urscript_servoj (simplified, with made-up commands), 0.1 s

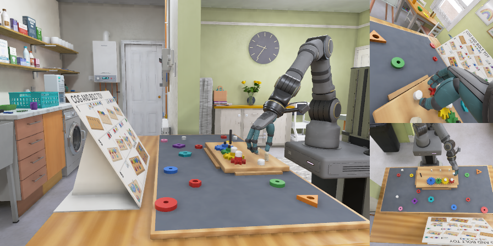R joints -30 16 10 109 145 -24 -133, 451 284 81, 0 0 -100, 94 34 0, 35, tips 12 15 105, 18 63 105, 4 64 105. Torso joints 532. Base. Camera 754 986 265, -10 -98 -14, -100 10 1
servoj([-0.5171, 0.2729, 0.1707, 1.9019, 2.5229, -0.4131, -2.3211])
rq_move(143)
set_thumb([0.012, 0.015, 0.105])
set_index([0.018, 0.063, 0.105])
set_middle([0.004, 0.064, 0.105])
set_torso([0.532])
set_base([0.000, 0.000, 0.0000])

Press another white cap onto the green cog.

servoj([-0.6122, 0.2994, 0.1017, 1.9119, 2.4035, -0.4274, -2.1121])
rq_move(147)
set_thumb([0.012, 0.016, 0.105])
